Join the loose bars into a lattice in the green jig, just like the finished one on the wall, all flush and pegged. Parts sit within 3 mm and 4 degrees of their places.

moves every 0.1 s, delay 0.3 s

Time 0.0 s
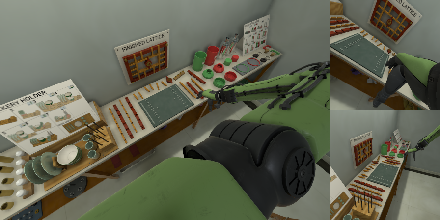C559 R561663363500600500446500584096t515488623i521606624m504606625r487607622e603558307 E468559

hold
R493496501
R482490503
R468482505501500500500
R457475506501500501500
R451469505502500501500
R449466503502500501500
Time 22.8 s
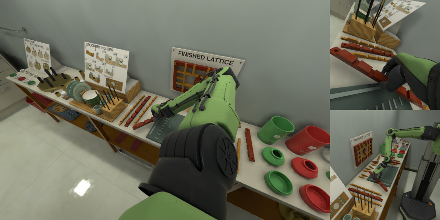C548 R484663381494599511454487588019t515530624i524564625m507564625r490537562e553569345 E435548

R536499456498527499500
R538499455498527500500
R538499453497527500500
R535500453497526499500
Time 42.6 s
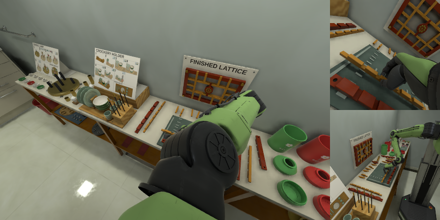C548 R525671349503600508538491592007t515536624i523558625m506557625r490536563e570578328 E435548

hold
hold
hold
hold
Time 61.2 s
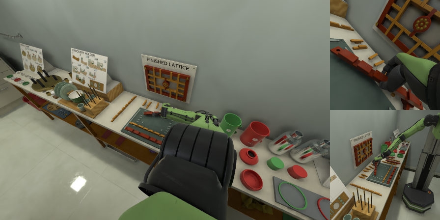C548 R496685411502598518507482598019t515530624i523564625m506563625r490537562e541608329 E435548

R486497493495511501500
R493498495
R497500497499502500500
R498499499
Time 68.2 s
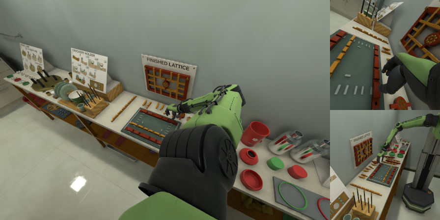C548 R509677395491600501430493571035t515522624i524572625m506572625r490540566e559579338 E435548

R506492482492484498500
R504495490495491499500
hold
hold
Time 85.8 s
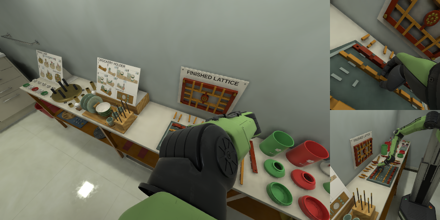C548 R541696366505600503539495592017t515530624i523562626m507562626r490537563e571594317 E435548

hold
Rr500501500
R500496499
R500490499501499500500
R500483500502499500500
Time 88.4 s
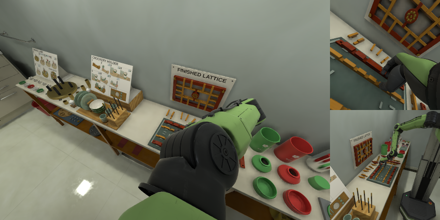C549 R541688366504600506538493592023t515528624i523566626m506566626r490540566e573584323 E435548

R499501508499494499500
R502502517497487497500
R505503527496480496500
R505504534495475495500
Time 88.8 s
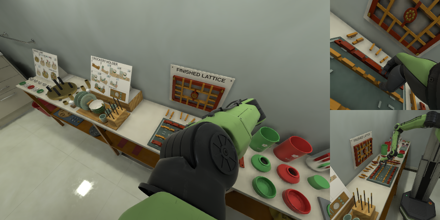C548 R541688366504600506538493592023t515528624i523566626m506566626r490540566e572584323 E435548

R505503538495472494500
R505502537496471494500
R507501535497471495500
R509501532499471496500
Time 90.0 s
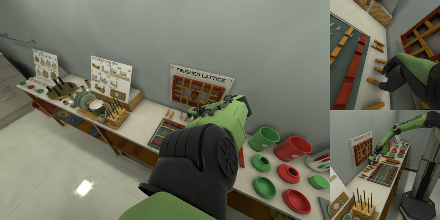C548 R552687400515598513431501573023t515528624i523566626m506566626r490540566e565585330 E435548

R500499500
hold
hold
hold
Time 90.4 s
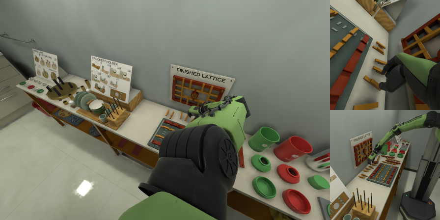C548 R553686402515597517425500566023t515528624i523566626m506566626r490540566e564586330 E435548

hold
hold
R500500499
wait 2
R500502500
R500509500e500509500
R500518500e500517500
R500524501e500524500
R500525501e500525499
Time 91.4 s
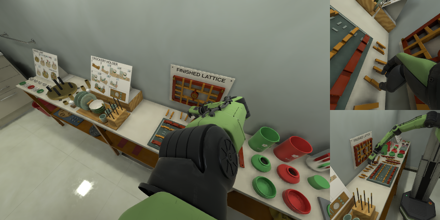C548 R553687402515597517425500566023t515528624i523566626m506566626r490540566e564586330 E435548

R500522500e500522501
R500514500e500514501
hold
hold
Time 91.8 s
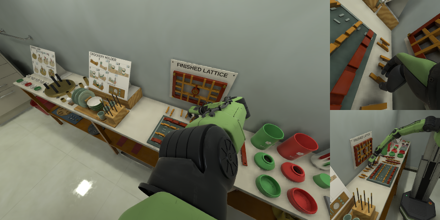C548 R553687401515597517425500566023t515528624i523566626m506566626r490540566e564586330 E435548

hold
hold
hold
Rt500505500i500494500m500494500
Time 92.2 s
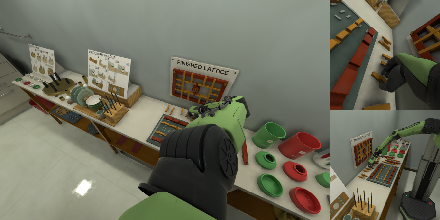C548 R553686402515597517425500566023t515528624i523566626m506566626r490540566e564586330 E435548

hold
Rt500505500i500494500m500494500
Rt500504500i500494500m500494499
Rt500504500i500494500m500494499
Rt499500500i500493500m500494500
Rt500506498i499497499m500498499
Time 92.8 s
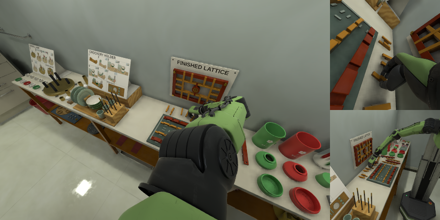C548 R553686402515597517425500566013t515532624i524560626m506560626r490540566e564586330 E435548

Rt501515495i498495497m500495497r500500497
Rt503523491i498493495m499493495
Rt502521493i498491496r500500497
Ri498489496m499490495r500500497
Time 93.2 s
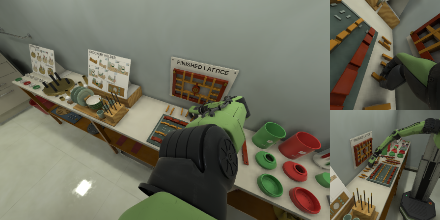C548 R553686402515597517425500566009t515532625i524555627m506556626r490540566e564586330 E435548

hold
Rr500500497
hold
Rr500501497
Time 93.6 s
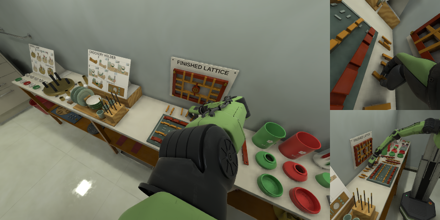C548 R553687402515597517425500566007t515535624i523557626m506557625r490540562e564586330 E435548

Rr500498502
Rr500498502
hold
Rr500498502
hold
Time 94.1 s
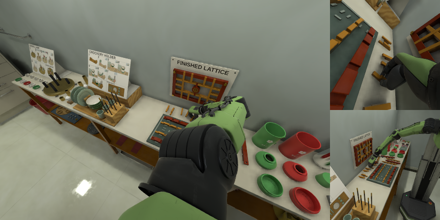C548 R553687402515597517425500566007t515535624i523557626m506557625r490539560e564586330 E435548

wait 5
R500499500
R500494500e500494500
R500485500e500485500
R500477499e500477501
R499475498e500475501
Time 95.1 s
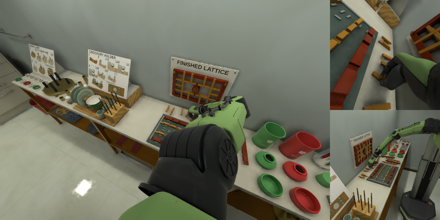C548 R553686402515597517425500566007t515535624i523557626m506557625r490537562e564586330 E435548

R499478499e500478500
R500485499e500485499
hold
hold
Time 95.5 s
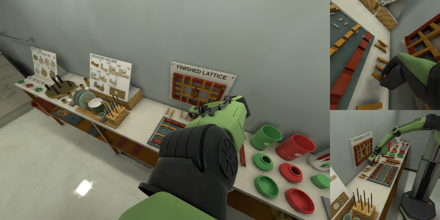C548 R553686402515597517425500566007t515535624i523557626m506557625r490537562e564587330 E435548

hold
hold
hold
R490505500500507500500
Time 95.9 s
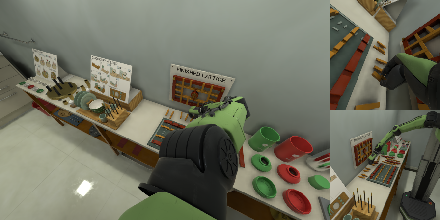C548 R553687401515597517425500566007t515535624i523557626m506557625r490537562e564587330 E435548

R479510499501514499500
R467511498502521499500
R461507498504525500500
R456499498506528502500
R454492497507529503500
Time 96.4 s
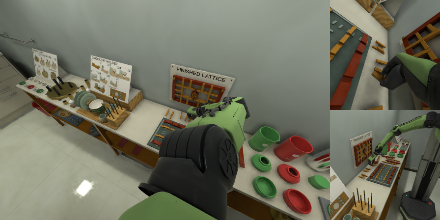C548 R549689401517597516432500573007t515535624i523557626m506557625r490537562e564587330 E435548

R453489490507529503500
R454491482505528503500
R452495472502528502500
R451498464498528502500
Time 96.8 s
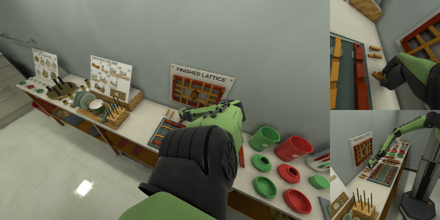C548 R531689400520597516465492593007t515535624i523557626m506557625r490537562e561591329 E435548

R450499461495528501500
R452499464493527501500
R463498474493521501500
R476498484495514500500
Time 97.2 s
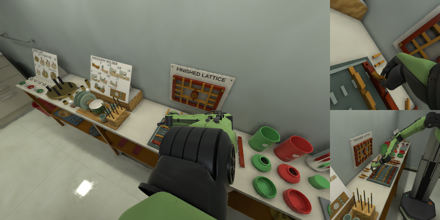C548 R511687389522597510506488599007t515535624i523557626m506557625r490537562e553605324 E435548

R487499492497508499500
R493499496498504500500
R497499498
hold
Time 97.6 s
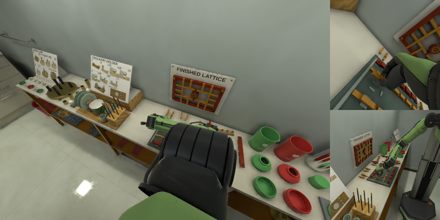C548 R496686377521598495536497593007t515535624i523557626m506557625r490537562e539618319 E435548

hold
hold
hold
hold
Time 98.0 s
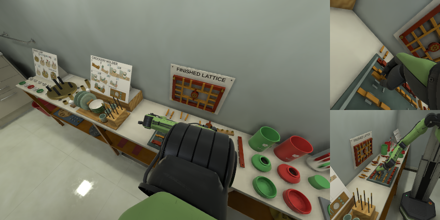C548 R493685376521597493539498592007t515535624i523557626m506557625r490537562e536619319 E435548

R501500501
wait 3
R500502499
R500509499e500509500
R500516500e500517500
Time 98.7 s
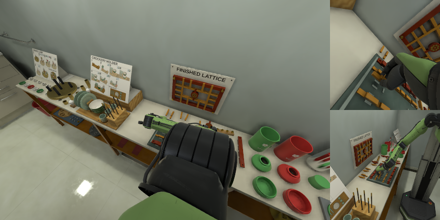C548 R494686376521597493539498592007t515535624i523557626m506557625r490537562e536619319 E435548

R500518500e500520501
R499512500e500514501
R499505500e500507500
hold
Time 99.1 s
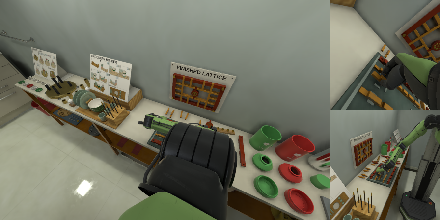C548 R494686376521597493539498592007t515535624i523557626m506557625r490537562e536618319 E435548

hold
hold
R501502499
hold
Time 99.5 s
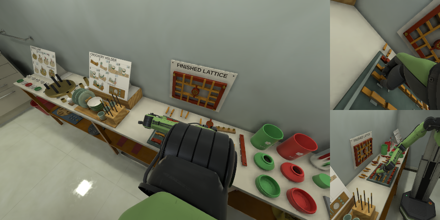C548 R493685376521597493539498592007t515535624i523557626m506557625r490537562e536619319 E435548

R500502499
hold
hold
hold
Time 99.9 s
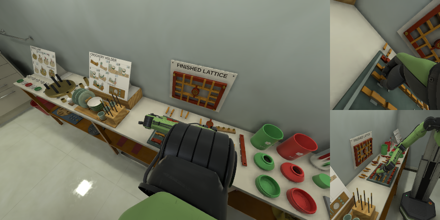C548 R494686376521597493539498592007t515535624i523557626m506557625r490537562e536619319 E435548

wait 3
R500502500
R500505500499501500500
R500506499
R500505500
hold
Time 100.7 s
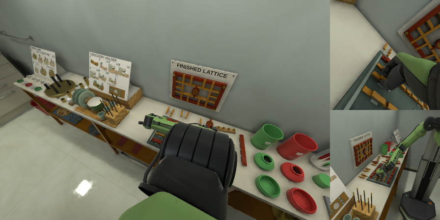C548 R494686376521598492539499592007t515535624i523557626m506557625r490537562e535619319 E435548

hold
R500500499
hold
hold
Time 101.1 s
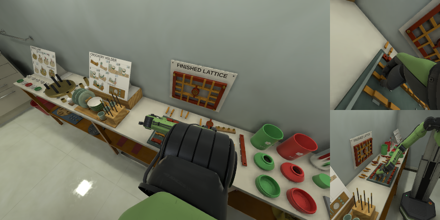C548 R494688376521597491540500592007t515535624i523557626m506557625r490537562e534620318 E435548

hold
Rt501510497i499494498m500495498r500499501
Rt499500500i500499500m500499500r500500501
Rt500499500i500502500m500501500r500501500
Rt500498500i500503500m500503500r500501499
Rt500497500i500504500m500504500
Rt500494500i500507500m500508500r500500501
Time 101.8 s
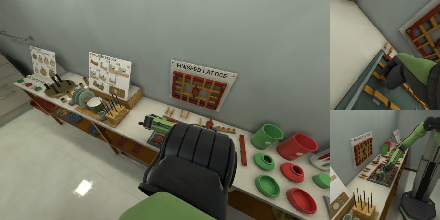C548 R494689376521597491540500592009t515533625i523557626m506557626r490536563e534620318 E435548

Rt500496500m500506500r500502502
Rr500502503
hold
Rr500501502
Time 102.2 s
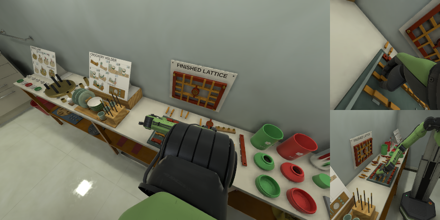C548 R494689376521597491540500592020t515529625i523563626m506564626r490537563e534620318 E435548

Rr500501501
hold
R500496500
R500489500501500499500
R499483500502499499500
R500480499502499498500
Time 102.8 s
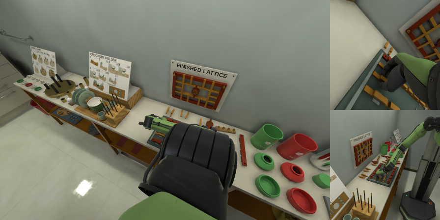C548 R494689376521597491540500592023t515528624i523566626m506566626r490540566e534620318 E435548

R501482503503503498500
R502487510504509499500
R504489519506515500500
R506487527508522501500
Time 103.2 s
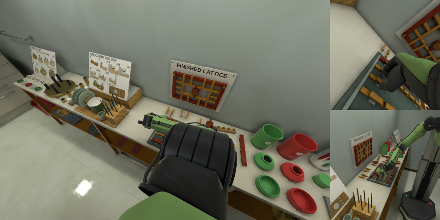C548 R494682376522597494539497592023t515528625i523566626m506566626r490540566e536618320 E435548

R508483530509526501500
R509481530510527501500
R510480530510527502500
R511479529511527502500
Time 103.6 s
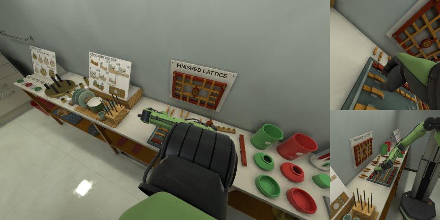C548 R495677383521598497558490581023t515528625i523566626m506566626r490540566e532617324 E435548

R511478528511526502500
R512478526510526502500
R513477525510527503500
R513476523510527503500
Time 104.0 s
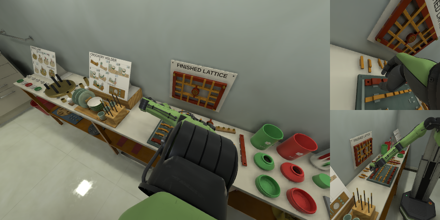C548 R499669396518598503585482550023t515528625i523566626m506566626r490540566e522612331 E435548

R513476522510526504500
R514474521511526504500
R514473520512526505500
R515473518512525505500
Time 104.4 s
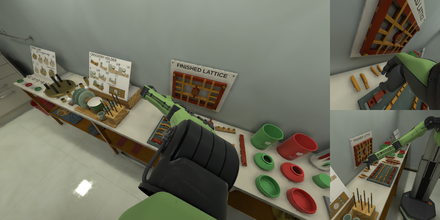C548 R504660407517598511598482511023t515528625i523566626m506566626r490540566e512605339 E435548

R513478514509521505500
R510484508506515504500
R505491504504509502500
hold
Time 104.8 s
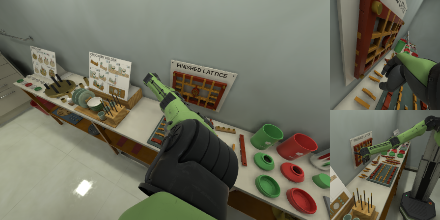C548 R510649416515597521595491472023t515528625i523566626m506566626r490540566e506594346 E435548

hold
hold
hold
hold
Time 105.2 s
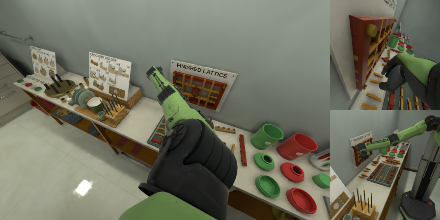C548 R512644419515596525590497457023t515528625i523566626m506566626r490540566e504588349 E435548

R500500499
hold
R499500499
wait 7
R500501500
R500506500e500506500
R500513499e500513500
R500519500e500519500
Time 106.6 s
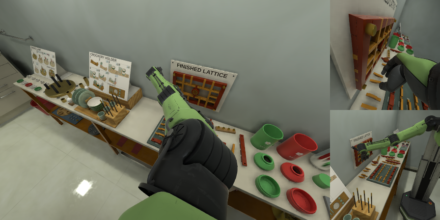C548 R512644419515596524590497457023t515528625i523566626m506566626r490540566e504589349 E435548

R500524500e499522500
R500527500e499523499
R499524500e499522500
R499523500e500522500
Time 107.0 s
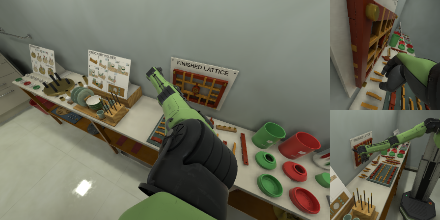C548 R512645419515596524590497457023t515528625i523566626m506566626r490540566e504587349 E435548

R499521500e500522500
R500521500e500522500
R500522500e500522500
R500522500e500522500
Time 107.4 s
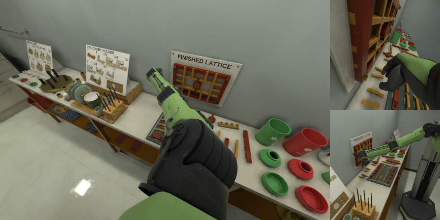C548 R512646419515596525590497457023t515528625i523566626m506566626r490540566e503588348 E435548

R500522500e500522500
R500522500e500522500
R500522500e500522500
R500521500e500522500
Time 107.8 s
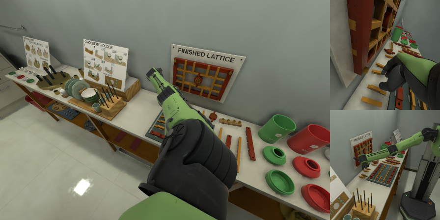C548 R512646419515596525590497457023t515528625i523566626m506566626r490540566e503588348 E435548

R500517500e501521501
R500511500e501516501
hold
hold
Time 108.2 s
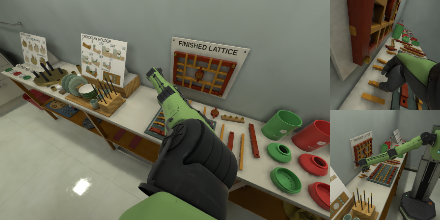C548 R512646419515596525590497457023t515528625i523566626m506566626r490540566e503588348 E435548

hold
hold
hold
R500507500
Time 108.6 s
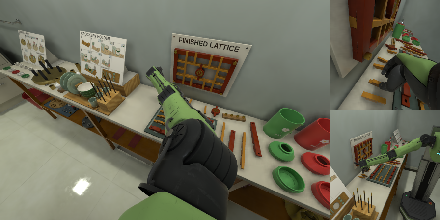C548 R512644419515596524590496457023t515528625i523566626m506566626r490540566e504589349 E435548

R500513500500499501500
R500517499501499501500
R500517500501500501500
R500515499501500502500
R500511500
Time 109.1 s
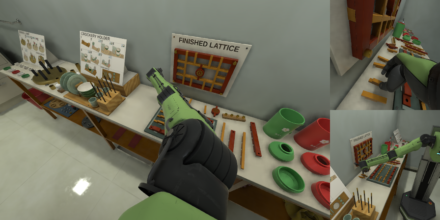C548 R512647419514596525591497458023t515528625i523566626m506566626r490540566e503589348 E435548

R500508500
R500504500501500500500
R500502500
hold
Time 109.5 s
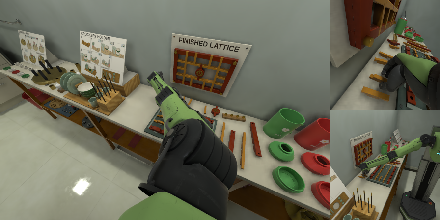C548 R512653419512596526591500458023t515528625i523566626m506566626r490540566e501590348 E435548

hold
hold
hold
hold
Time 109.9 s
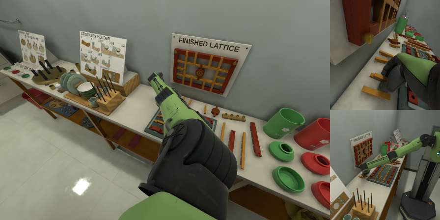C548 R512655419512596527591500458023t515528625i523566626m506566626r490540566e501590348 E435548

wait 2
Rt500506500i500494500m500494500
hold
Rt500505500i500493500m500494500
Rt500505500i500493500m500494500
Rt500505500i500493500m500494500
Rt500502499i500497499m500499499
Rt501509496i499495497m500497497r500500499
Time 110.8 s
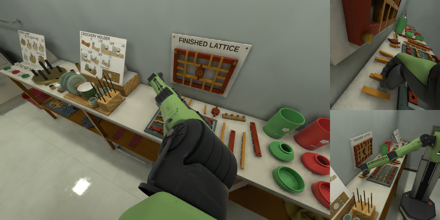C548 R512655419512596527591500458011t515533625i523559626m506559626r490540566e501590348 E435548

Rt502517494i498492497m499494496r500500497
Rt503522492i498490496m499491496
Rt502520493r500500497
Rm500490496r500500497
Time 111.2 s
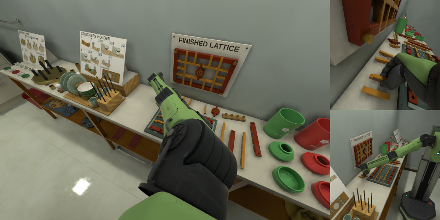C548 R512655419512596527591500458008t515534624i524556626m506558625r490540565e501590348 E435548

hold
Rr500500497
hold
Rt503520493i498490496r500501497
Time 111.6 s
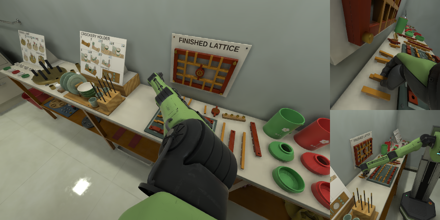C548 R512655419512596527591500458007t515535624i524556626m506557625r490540561e501590348 E435548

Rr500498502
Rr500499502
Rr500499502
Rr500498502
